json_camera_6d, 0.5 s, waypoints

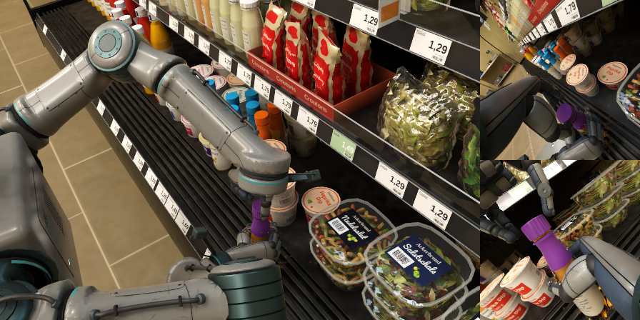R 63 150 1030, 32 -43 85, 95 9 -31, 17, tips 19 22 120, 21 58 122, 4 50 122, -12 55 118, -29 62 108. L 41 86 942, 5 74 67, 21 65 -73, 48, tips 15 -17 122, 23 -79 123, 6 -79 123, -9 -32 78, -18 -32 70. Camera 1151, -14 -76 -64
{"right": {"position": [0.063, 0.150, 1.030], "rotation": [-0.057, -0.898, -0.436, 0.947, 0.090, -0.309], "gripper": 0.017, "thumb": [0.019, 0.022, 0.120], "index": [0.021, 0.058, 0.122], "middle": [0.004, 0.050, 0.122], "ring": [-0.012, 0.055, 0.118], "little": [-0.029, 0.062, 0.108]}, "left": {"position": [0.041, 0.086, 0.942], "rotation": [0.976, -0.180, 0.119, 0.209, 0.650, -0.730], "gripper": 0.048, "thumb": [0.015, -0.017, 0.122], "index": [0.023, -0.079, 0.123], "middle": [0.006, -0.079, 0.123], "ring": [-0.009, -0.032, 0.078], "little": [-0.018, -0.032, 0.070]}}

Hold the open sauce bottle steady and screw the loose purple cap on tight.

{"right": {"position": [0.063, 0.150, 1.031], "rotation": [-0.058, -0.898, -0.437, 0.947, 0.089, -0.309], "gripper": 0.002, "thumb": [0.017, 0.045, 0.115], "index": [0.020, 0.049, 0.119], "middle": [0.004, 0.048, 0.121], "ring": [-0.012, 0.052, 0.118], "little": [-0.027, 0.060, 0.108]}, "left": {"position": [0.041, 0.090, 0.945], "rotation": [0.464, -0.616, 0.637, 0.885, 0.280, -0.373], "gripper": 0.015, "thumb": [0.017, -0.042, 0.116], "index": [0.022, -0.065, 0.122], "middle": [0.006, -0.065, 0.121], "ring": [-0.008, -0.030, 0.073], "little": [-0.017, -0.031, 0.065]}}
